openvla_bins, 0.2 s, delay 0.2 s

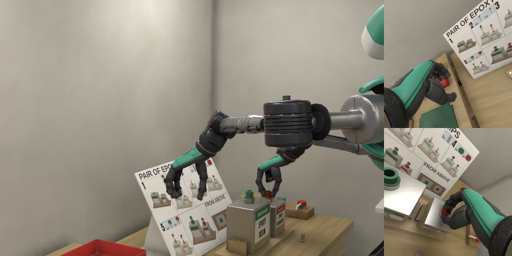R 250 211 1976, -1 99 17, -80 -11 59, 15, tips 14 31 124, 24 61 126, 5 62 124, -10 42 56, -22 42 51. L -8 174 1604, 0 99 16, 89 7 -44, 48, tips 15 -16 124, 21 -78 125, 4 -79 125, -12 -79 122, -27 -81 109. Base. Camera 674, 1 -99 -16

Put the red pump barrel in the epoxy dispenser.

130 114 125 128 128 128 72 128 128 128 128 128 128 129 129 128 128 126 130 128 127 132 128 128 128 128 128 128 127 128 128 128 128 128 128 128 128 128 128 128 128 128 128 128 128 128 128
